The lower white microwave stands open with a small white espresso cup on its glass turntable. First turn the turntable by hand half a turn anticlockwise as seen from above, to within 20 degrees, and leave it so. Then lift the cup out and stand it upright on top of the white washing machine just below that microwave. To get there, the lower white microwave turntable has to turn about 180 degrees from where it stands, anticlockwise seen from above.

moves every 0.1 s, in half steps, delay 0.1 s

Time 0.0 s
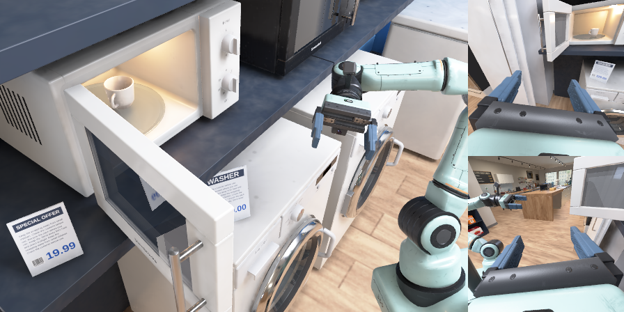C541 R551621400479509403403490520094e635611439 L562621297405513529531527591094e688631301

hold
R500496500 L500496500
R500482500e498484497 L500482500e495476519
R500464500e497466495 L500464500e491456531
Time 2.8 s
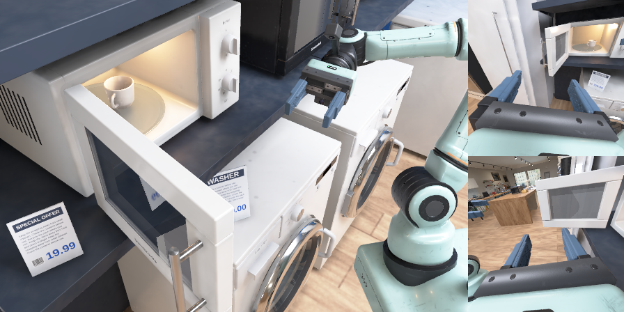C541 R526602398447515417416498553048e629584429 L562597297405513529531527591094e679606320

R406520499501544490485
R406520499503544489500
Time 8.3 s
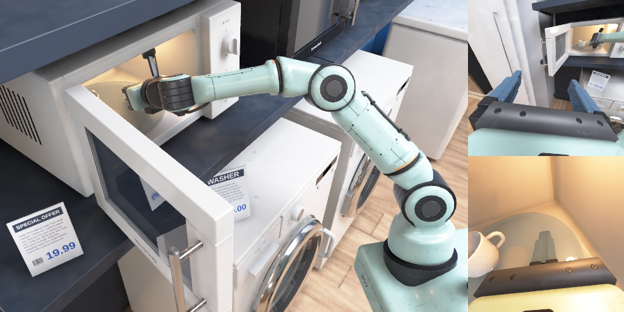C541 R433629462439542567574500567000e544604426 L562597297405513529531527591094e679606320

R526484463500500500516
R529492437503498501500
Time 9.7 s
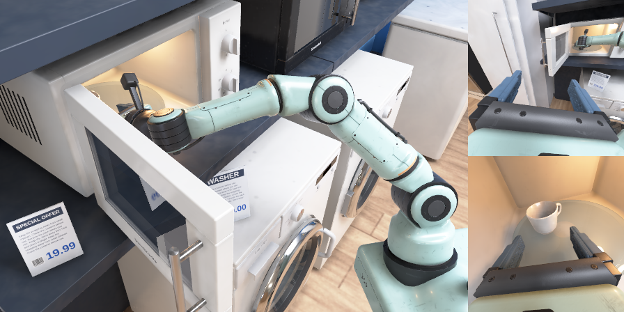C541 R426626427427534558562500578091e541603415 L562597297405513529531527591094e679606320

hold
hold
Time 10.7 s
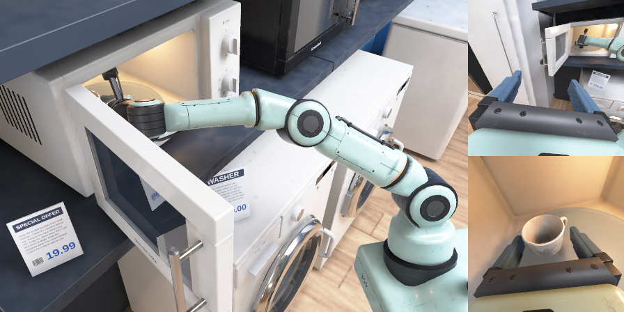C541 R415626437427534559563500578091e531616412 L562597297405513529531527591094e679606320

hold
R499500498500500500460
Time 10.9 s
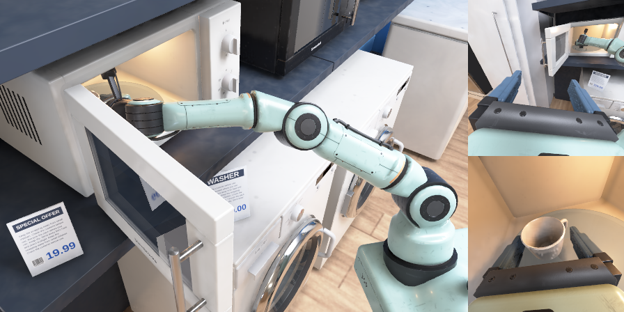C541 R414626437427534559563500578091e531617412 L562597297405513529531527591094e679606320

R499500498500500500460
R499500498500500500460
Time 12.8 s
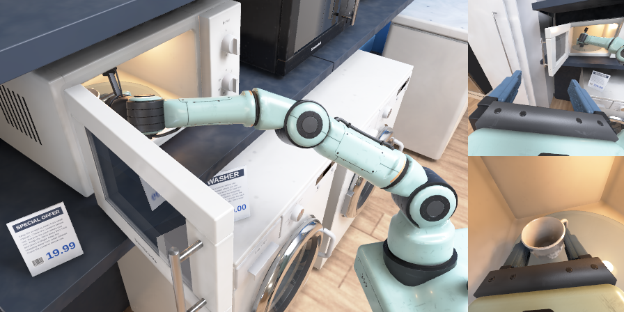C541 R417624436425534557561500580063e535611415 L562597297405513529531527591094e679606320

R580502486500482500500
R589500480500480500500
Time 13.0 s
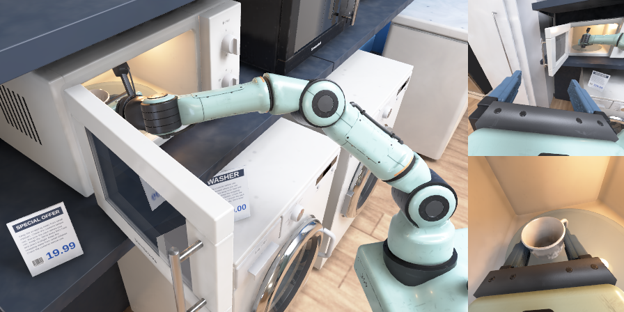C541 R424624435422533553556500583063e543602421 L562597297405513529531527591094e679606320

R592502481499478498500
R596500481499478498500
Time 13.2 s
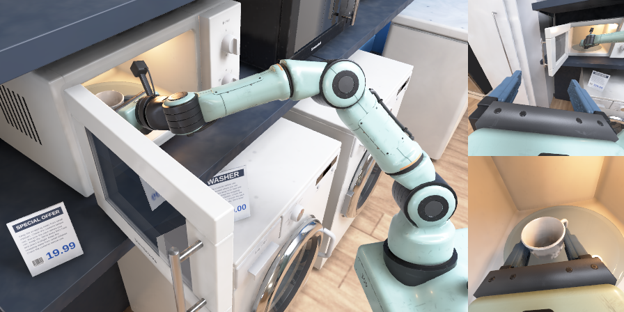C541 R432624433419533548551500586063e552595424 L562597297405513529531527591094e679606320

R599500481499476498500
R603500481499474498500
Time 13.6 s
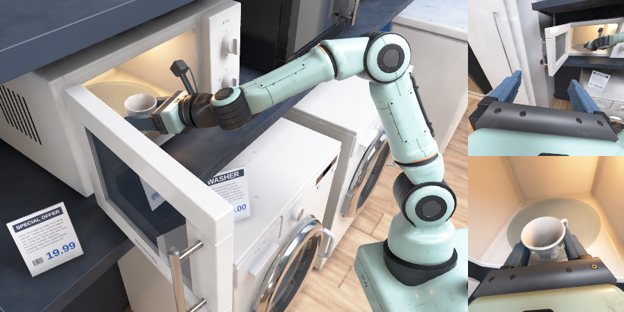C541 R451624430412533534536500593063e572584428 L562597297405513529531527591094e679606320

R617502484502468499500
R619506488502466499500
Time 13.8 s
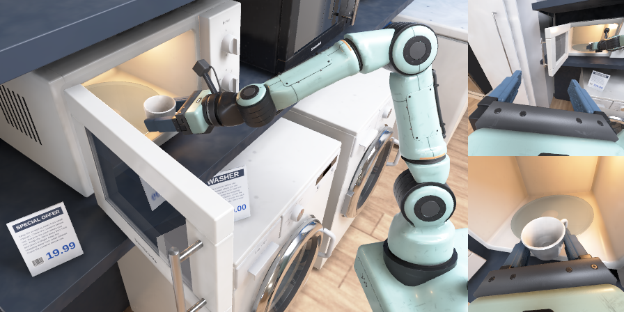C541 R461624428409533526527500596063e584580428 L562597297405513529531527591094e679606320

R623508490500464500500
R623512494499462498500
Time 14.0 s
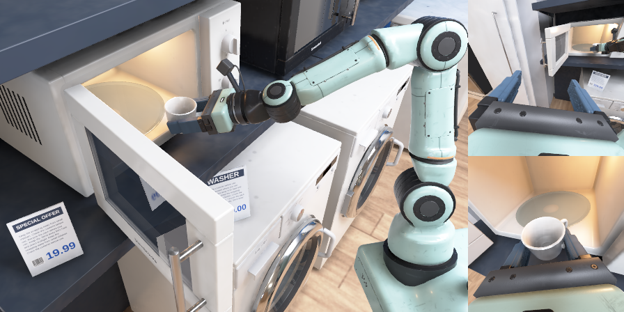C541 R472624427407533516517499599063e596578427 L562597297405513529531527591094e679606320

R627514499499460498500
R625518508501460497500
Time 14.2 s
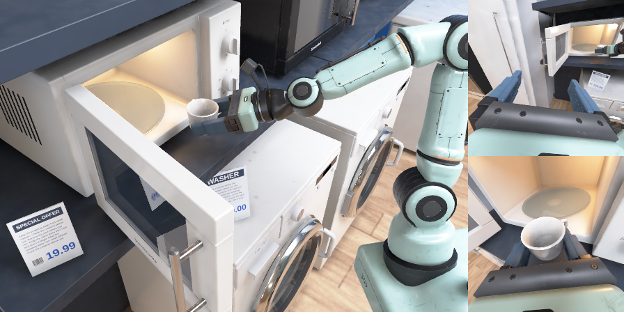C541 R484625427406533504505500600063e609580430 L562597297405513529531527591094e679606320

R622522514499460498500
R619526521499460498500
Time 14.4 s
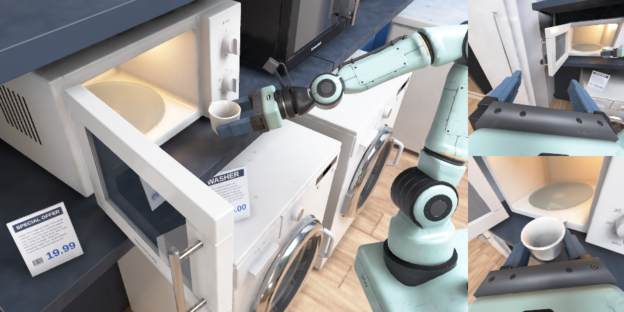C541 R495627428406534493492500600063e622586438 L562597297405513529531527591094e679606320

R616530527500460500500
R613538534502462499500
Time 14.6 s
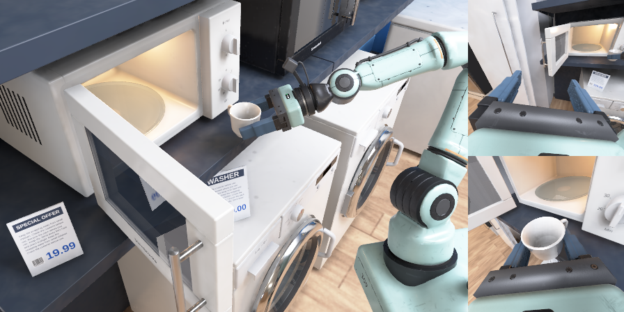C541 R506630430408534481480500598063e633595446 L562597297405513529531527591094e679606320

R607546537502464499500
R600558540502470499500
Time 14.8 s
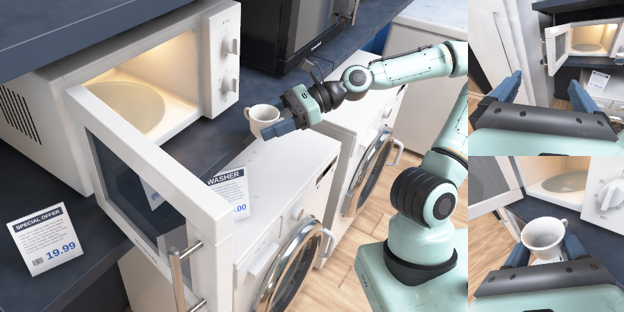C541 R516634433411534471469500595063e643605451 L562597297405513529531527591094e679606320

R592568542500474500500
R576584543500480500500
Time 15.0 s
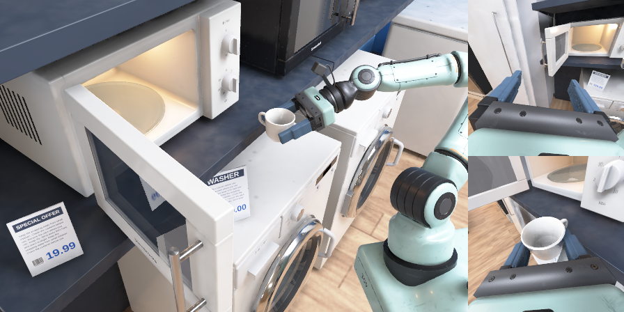C541 R525640437413534464461500592063e650614453 L562597297405513529531527591094e679606320

R560596543500484500500e539586521
R535608545e520578528
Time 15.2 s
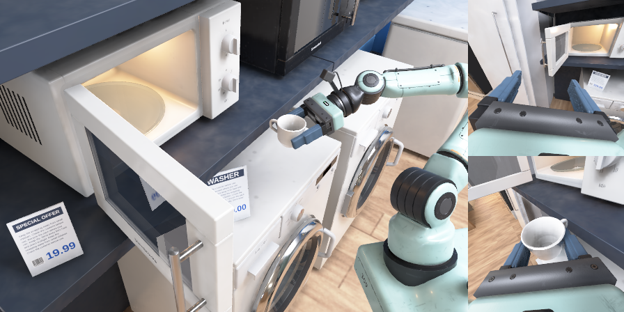C541 R531648441415533459456501590063e654623454 L562597297405513529531527591094e679606320

R516614544e504570533
R496618543e487562541
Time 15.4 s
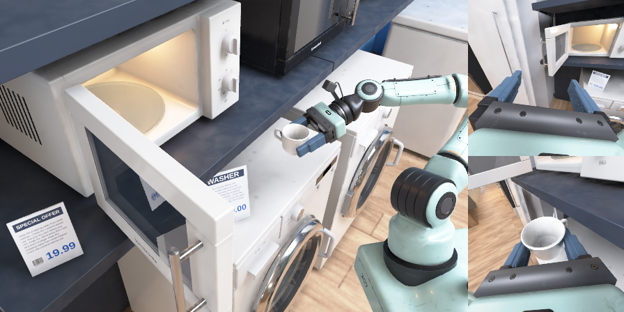C541 R533659445416533457455501589063e655630457 L562597297405513529531527591094e679606320

R482618539502504499500e478560544
R474618537502506499500
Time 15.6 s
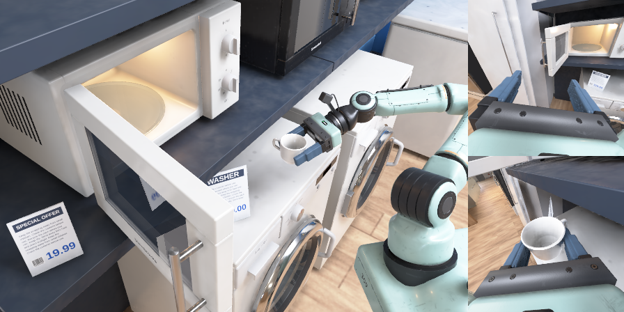C541 R532670448416533457455500589063e654636461 L562597297405513529531527591094e679606320

R472616534502506499500
R473606528502506499500
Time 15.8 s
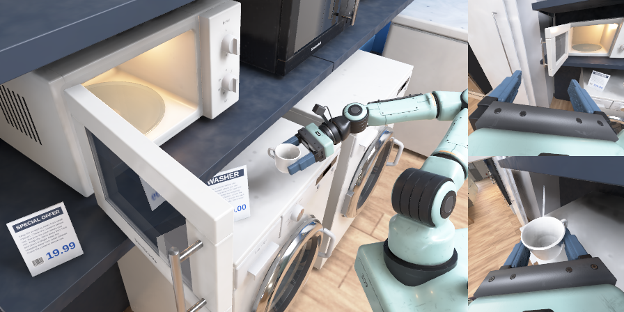C541 R529680451415533459457500590063e651642466 L562597297405513529531527591094e679606320

R476594522502506499500
R483576515
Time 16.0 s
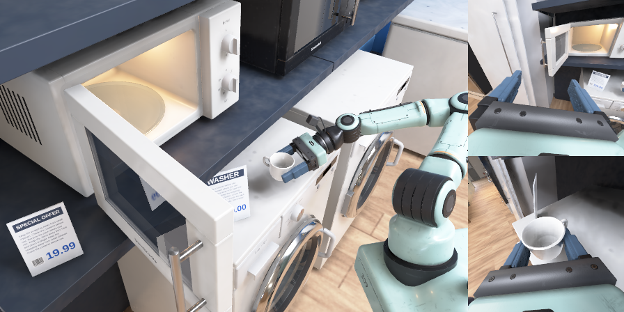C541 R526689454414533461458500591063e648647469 L562597297405513529531527591094e679606320

R490562511
R494548506
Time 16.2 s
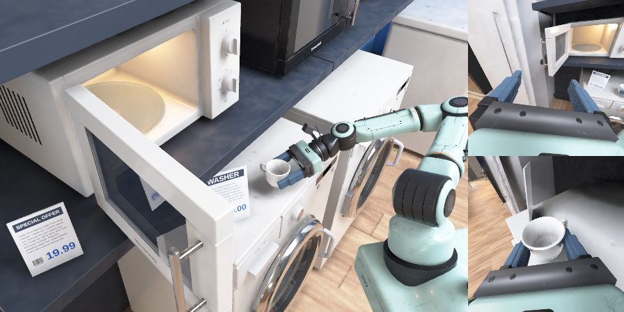C541 R525695455414534461459500591063e646651470 L562597297405513529531527591094e679606320

R498538504
R498528501
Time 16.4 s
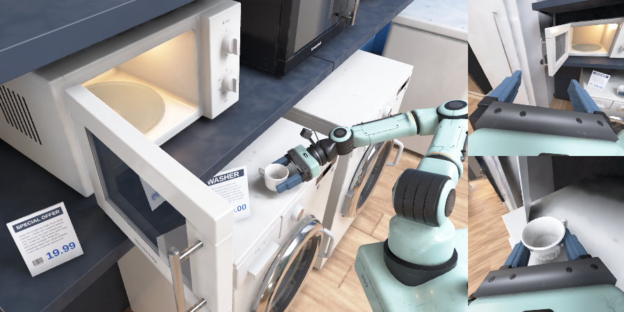C541 R525699455414534461459500591063e646654471 L562597297405513529531527591094e679606320

R498522501
R500514500
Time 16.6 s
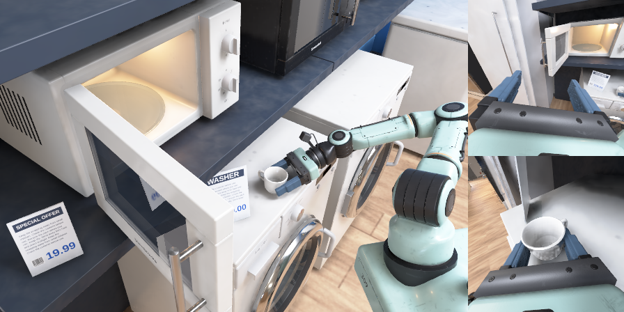C541 R525702455414534462459500591063e645655471 L562597297405513529531527591094e679606320

R500506500
hold
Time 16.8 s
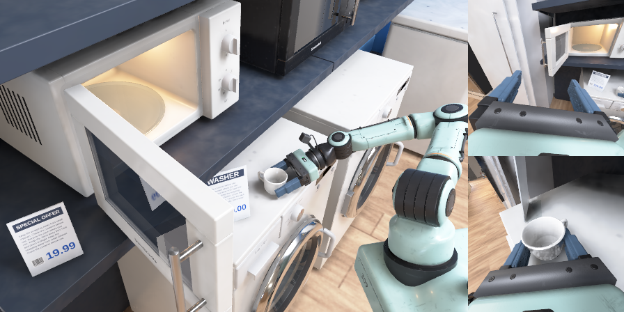C541 R525702455414534462459500591063e645656471 L562597297405513529531527591094e679606320

hold
R500504500502500499523
hold
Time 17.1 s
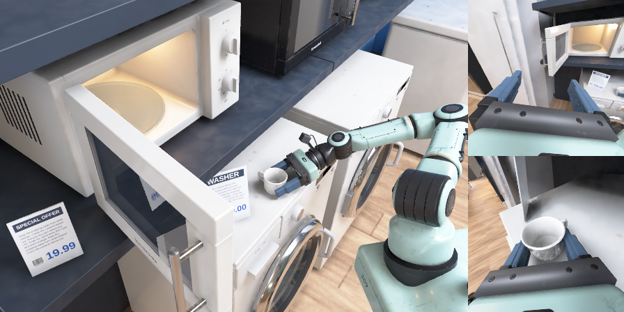C541 R525702455414534462459500591068e645656471 L562597297405513529531527591094e679606320

R500500500500500500500
hold
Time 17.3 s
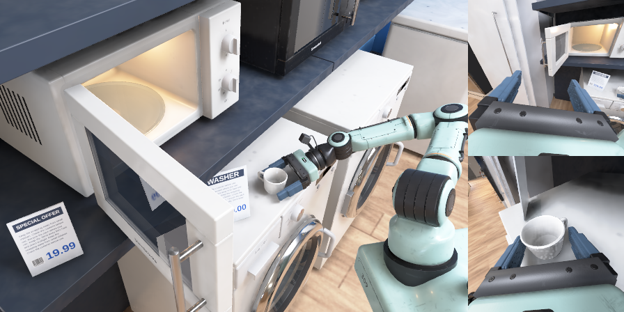C541 R525702455414534462459500591086e645656471 L562597297405513529531527591094e679606320

R508496502
R525492510502500496500
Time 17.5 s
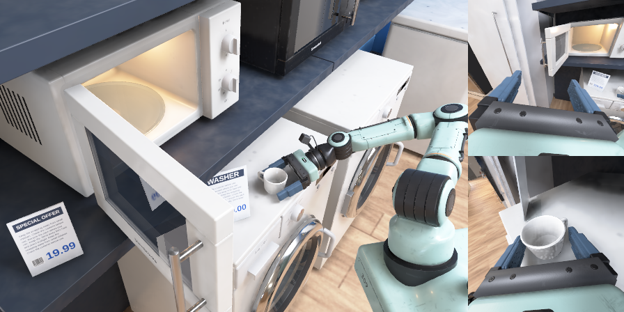C541 R525702455414534462459500591086e645656471 L562597297405513529531527591094e679606320

R545484519503500493500
R566478530505502490500
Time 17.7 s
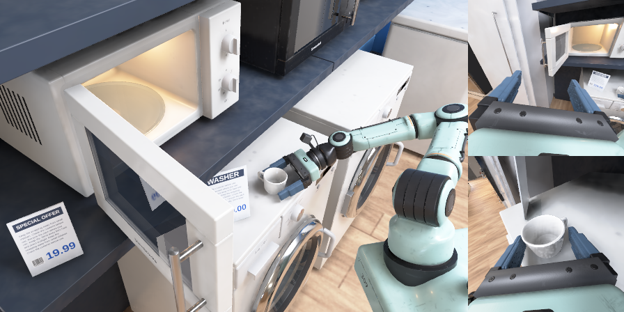C541 R527701456414535462459500591086e648653469 L562597297405513529531527591094e679606320

R577474533504500488500
R581474537506500487500
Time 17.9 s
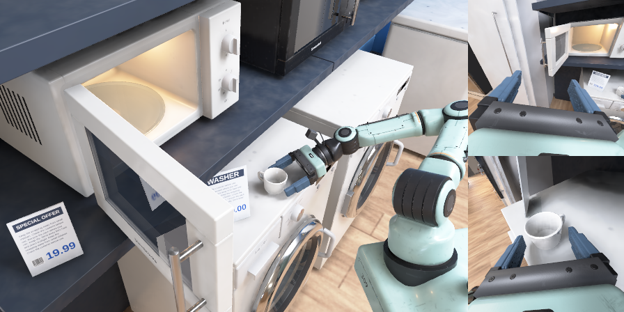C541 R534699459415539463460500592086e652647465 L562597297405513529531527591094e679606320

R575476534504500488500
R562480528505500490500e531462462
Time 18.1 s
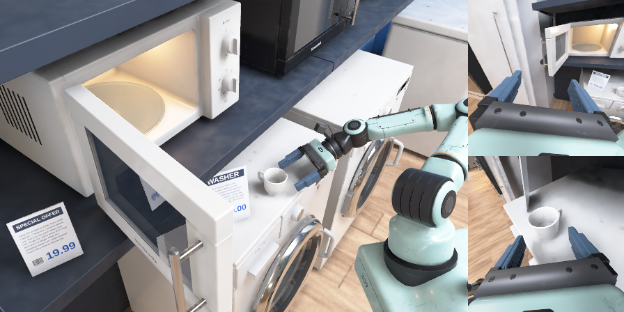C541 R541697462417543464460500591086e656642461 L562597297405513529531527591094e679606320

R542486519503500493500e519476474
R522492510e509490488
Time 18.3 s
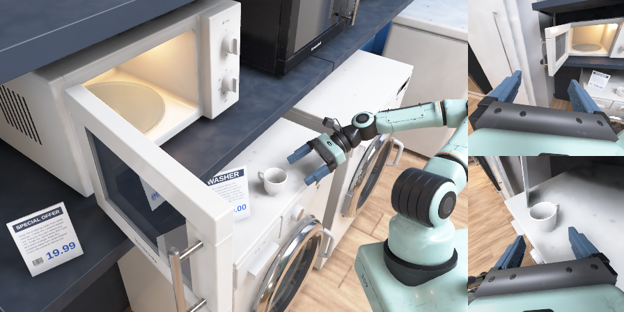C541 R546695465419546464460500592086e658639458 L562597297405513529531527591094e679606320

Re501496494
R500500500
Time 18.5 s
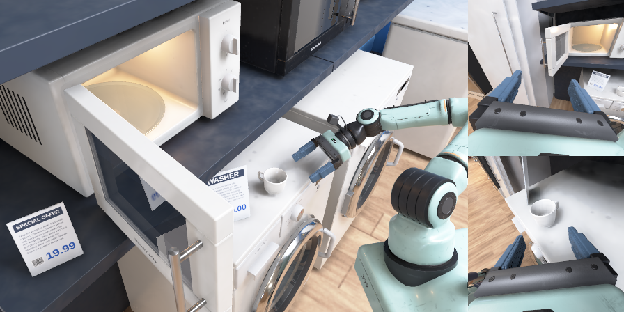C541 R548694465419547465460500592086e659638457 L562597297405513529531527591094e679606320

hold
hold
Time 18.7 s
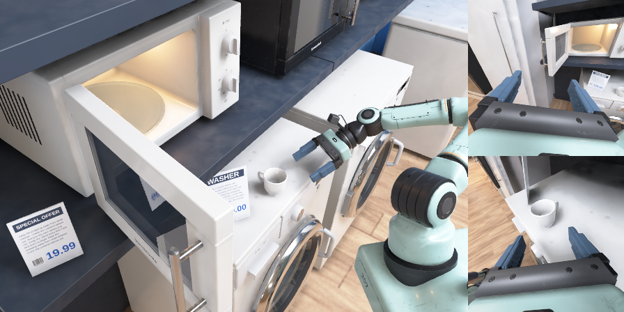C541 R548694465419546465460500592086e659639457 L562597297405513529531527591094e679606320

hold
hold
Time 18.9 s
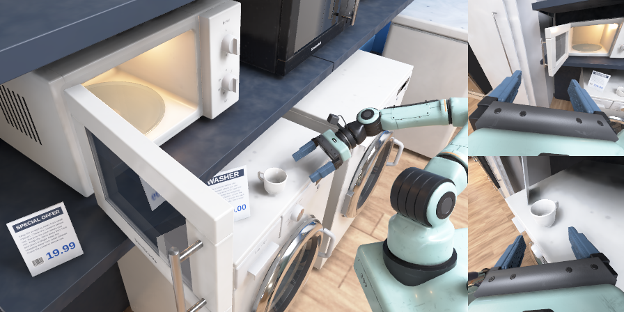C541 R548695465419547465460500592086e659639457 L562597297405513529531527591094e679606320

hold
hold
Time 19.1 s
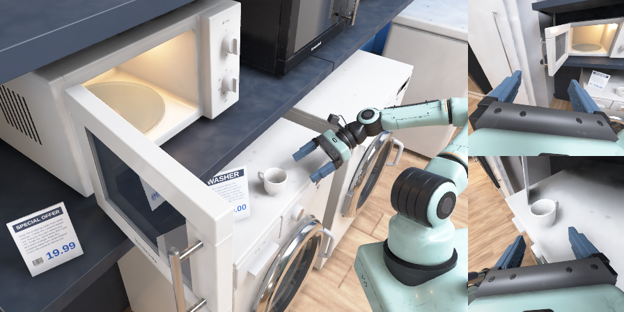C541 R548695465419546465460500592086e659639457 L562597297405513529531527591094e679606320

hold
hold
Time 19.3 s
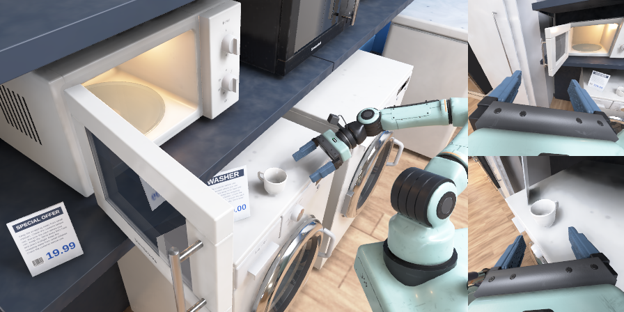C541 R548694465419546465460500592086e659639457 L562597297405513529531527591094e679606320

hold
hold
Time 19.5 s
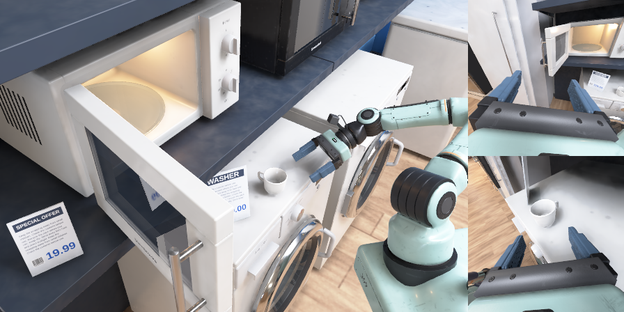C541 R548694465419546465460500592086e659639457 L562597297405513529531527591094e679606320

hold
hold
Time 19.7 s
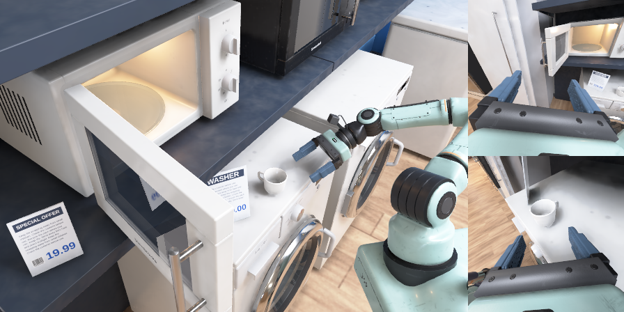C541 R548694465419546465460500592086e659639457 L562597297405513529531527591094e679606320

done
